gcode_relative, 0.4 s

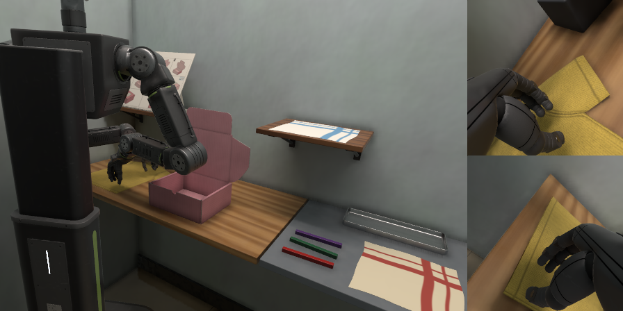R 230 -10 49, 0 0 -100, 49 87 0, 28, tips 13 19 105, 18 60 105, 3 59 106, -10 60 102, -23 62 92. L 412 -84 44, 0 0 -100, -70 72 0, 28, tips 13 -19 104, 18 -59 105, 3 -59 105, -10 -60 102, -23 -62 92. Base. Camera -842 -570 528, 95 8 -29, 10 -99 7

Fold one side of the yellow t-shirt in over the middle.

T1 G91 G1 X-0.2 Y0.3 Z-5.6 A0.0 B0.0 C0.3 S28.1
T2 G91 G1 X-0.1 Y-15.3 Z-5.8 A0.0 B-0.2 C-12.8 S28.2
